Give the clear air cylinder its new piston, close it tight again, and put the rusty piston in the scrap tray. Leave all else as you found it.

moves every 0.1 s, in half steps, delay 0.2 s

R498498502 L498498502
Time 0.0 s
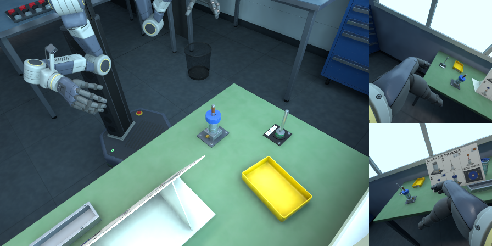C547 R416634416583552523536482409096t515488623i521606624m504606625r487607622l472604602e390650490 L508611511488556418401501516096t515512623i521394624m504394625r487393622l472396602e445648569

hold
Ri501500500r500489501l500498501
R498500500i502500500m501500500r500458494l502476507
Ri502500500m502500500r502437467l506446496
Rm502500500r503450448l507440468 L498500500
Rl505463455
Rl501490465
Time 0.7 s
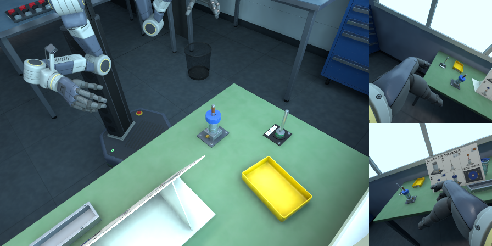C547 R416634416583552523536482409096t515488623i523605624m505606625r489549601l476561605e390650489 L508611511488556418401501516096t515512623i521394624m504394625r487393622l472396602e445648569

Rl500500486
Rr500501495l500501494
Lm500502500
Li498500500m500519499r500511501l500502501
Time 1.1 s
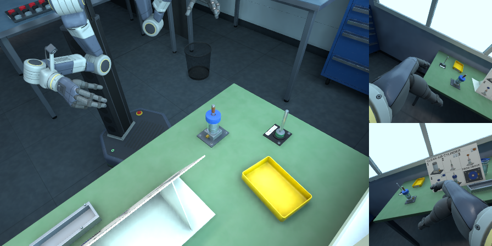C547 R416634416583552523536482409096t515488623i523606624m506606625r490539570l478538562e390650489 L507611511488556418401501516096t515512623i521394624m504394625r487393622l472396602e445648569

Li496500500m500544485r500542494l502524507
Li495500500m502554462r502563467l506554496
Lm502540457r503550448l507560468
Li498500500m502517470l505537455
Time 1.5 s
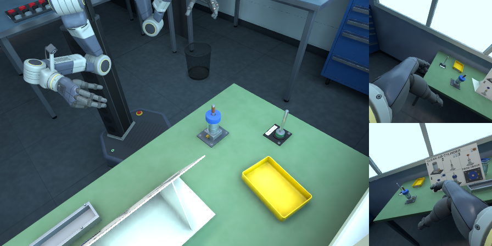C547 R416634416583552523536482409096t515488623i523606624m506606625r490540566l479539560e390650489 L507611511488556418401501516085t515512623i518395624m504429617r487424620l473412608e445648570

Ll501510465
Lm500501494l500500486
Lm500500495r500499495l500499495
R500498502 Ll500499497
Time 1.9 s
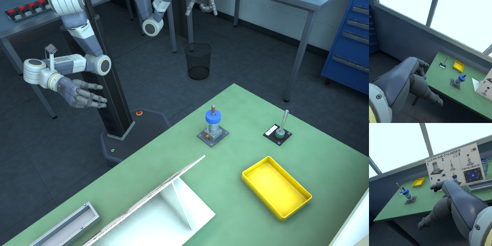C547 R416634416583552523536482409096t515488623i523606624m506606625r490540566l479539560e390650489 L507611511488556418401501516072t515512623i515395624m506457578r490461571l478462564e445648569

R506496501502498498500 Lr500500498l501500498
R518492500504494496500 Lr500500499
R534488501504488496500
R546484501506484495500
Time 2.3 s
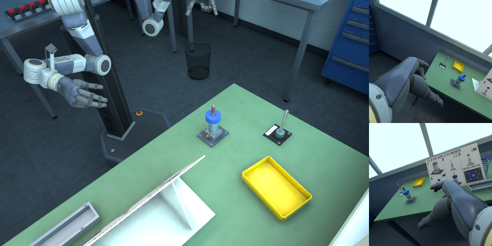C547 R417633416583550524537483409096t515488623i523606624m506606625r490540566l479539560e390650489 L507611511488556418401501516072t515512623i515394624m506457574r490460567l479461560e445648569

R559480502509480493500
R571476507511476493500
R582470514512472495500
R589466523514468499500
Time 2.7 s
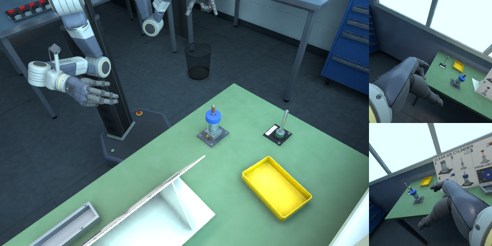C547 R429630417581545538549486414096t515488623i523606624m506606625r490540566l479539560e391651482 L508611511488556418401501516072t515512623i515394624m506457574r490460566l479461560e445648569

R596462533514466501500e515498448
R601460542515464505500e515494444
R602460554513462509500e522490440
R601462570512460515500e530486439
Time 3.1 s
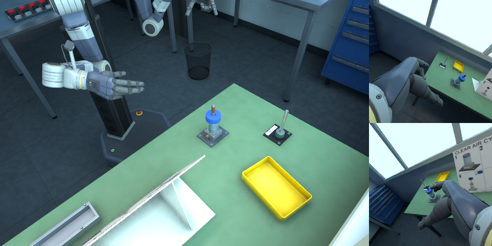C547 R450622423568539562569494428096t515488623i523606624m506606625r490540566l479539560e395650470 L508612511488556418401501516072t515512623i515394624m506457574r490460566l479461560e445648569

R599464583510460521500e536482436
R591468591507462525500e542476436
R582474600501466530500e546470437
R573482607493468535500e550464439
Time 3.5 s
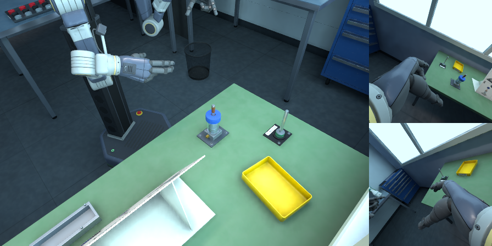C547 R471614440540540583587510453096t515488623i523606624m506606625r490540566l479539560e403646456 L508611511488556418401501516072t515512623i515394624m506457574r490460566l479461560e445649570

R561492610488472539500e557458442
R549500610484478540500e559452448
R538510603478484538500e560448454
R529518594472490537500e560442458
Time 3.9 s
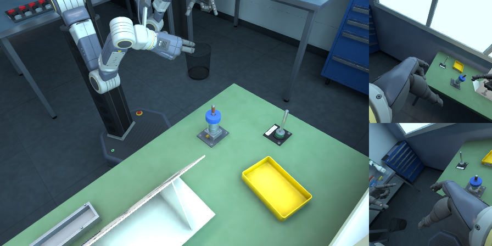C547 R485612463507551586590534473096t515488623i523606624m506606625r490540566l479539560e415637443 L508611511488556418401501516072t515512623i515394624m506457574r490460566l479461560e445649570

R522524582465498534500e561438464
R515528569463502530500e560434472
R510530555460506524500e556434480
R510530541460510518500e553434487
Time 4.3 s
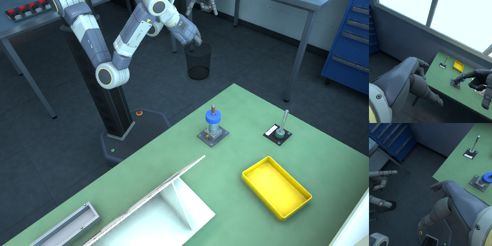C547 R491617482485568571579551467096t515488623i523606624m506606625r490540566l479539560e428623435 L508611511488556418401501516072t515512623i515394624m506457574r490460566l479461560e445649569

R509528529459512512500e549434491
R508524517461514508500e546436495
R509520507462514504500e540438498
R510516499464514500500e534442503
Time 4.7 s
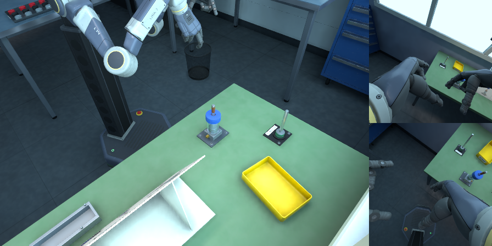C547 R493625489480585549569548446096t515488623i523606624m506606625r490540566l479539560e439609433 L508611511488556418401501516072t515512623i515394624m506457574r490460566l479461560e445649570

R510510495468514497500e528448503
R509506493473512495500e525454506
R509504491477510494500e519464506
R507502491481508494500e515470507
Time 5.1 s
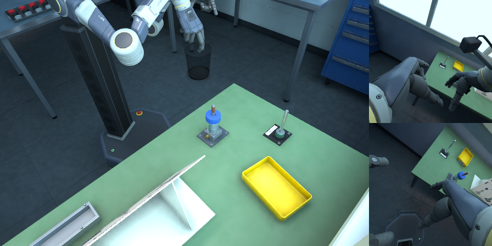C547 R496629488484595527562531428096t515488623i523606624m506606625r490540566l479539560e446597434 L508612511488556418401501516072t515512623i515394624m506457574r490460566l479461560e445649570

R503500494485508495500e513476507
R502498496490506497500
R500498498
hold
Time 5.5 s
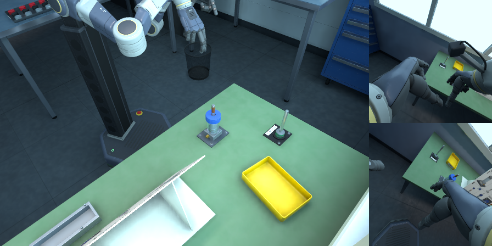C547 R498629486489598515558519421096t515488623i523606624m506606625r490540566l479539560e448592435 L508612511488556418401501516072t515512623i515394624m506457574r490460566l479461560e445649570

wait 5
R496498500
hold
R498498500500500498500
hold
